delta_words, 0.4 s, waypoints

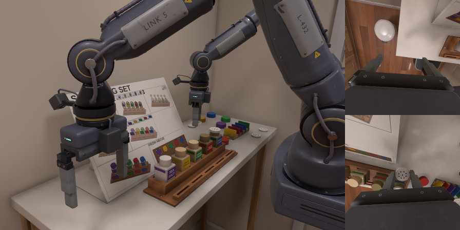R 102 313 951, 0 100 0, 28 0 96, 40. L -126 269 429, 0 100 0, 54 0 84, 110. Base. Camera 427, 1 29 96, 100 -3 0

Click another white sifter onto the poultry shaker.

R right 18 up 13 near 88 tipaway 0 close 9 B500500500
